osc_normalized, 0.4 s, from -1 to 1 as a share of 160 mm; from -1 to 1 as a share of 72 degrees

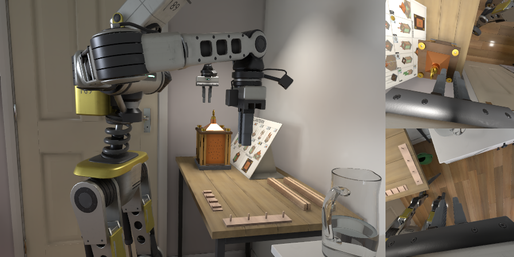R 449 -224 1087, 0 0 -100, 38 -92 0, 16. L 190 534 1142, 0 0 -100, -93 -36 0, 17. Base. Camera 496 -850 1199, -26 95 -14, 96 27 2

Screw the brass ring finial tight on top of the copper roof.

[0.000, 0.000, 0.000, 0.000, 0.000, 0.000, 0.71, -0.018, -0.029, 0.009, 0.000, 0.000, 0.000, 0.70, 0.000, 0.000, 0.000]
